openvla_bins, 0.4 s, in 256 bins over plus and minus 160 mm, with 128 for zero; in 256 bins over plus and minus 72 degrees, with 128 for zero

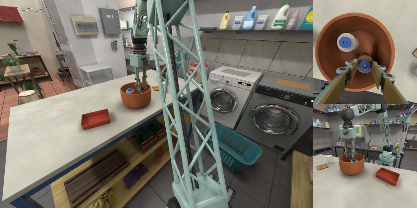R -114 -139 929, -1 85 53, 62 -41 66, 47. Camera 527, 0 -85 -53

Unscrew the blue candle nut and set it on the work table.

128 128 128 128 161 149 67
